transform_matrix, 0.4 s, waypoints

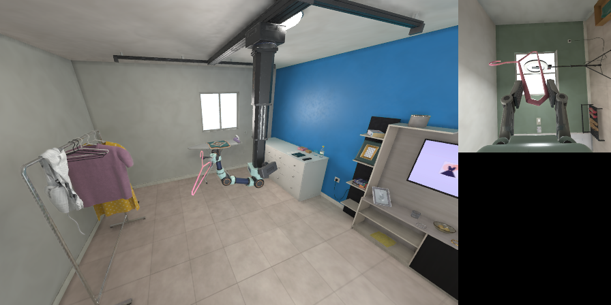R 288 -479 1436, 97 -25 0, 0 0 -100, 44. Base. Camera 1380 -446 1938, -93 10 -36, 12 99 -2
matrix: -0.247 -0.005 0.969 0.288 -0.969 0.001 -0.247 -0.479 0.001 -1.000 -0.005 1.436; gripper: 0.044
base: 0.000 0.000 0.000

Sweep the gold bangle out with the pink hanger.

matrix: -0.244 -0.002 0.970 0.289 -0.970 -0.002 -0.244 -0.481 0.002 -1.000 -0.001 1.438; gripper: 0.035
base: -0.006 0.018 0.031
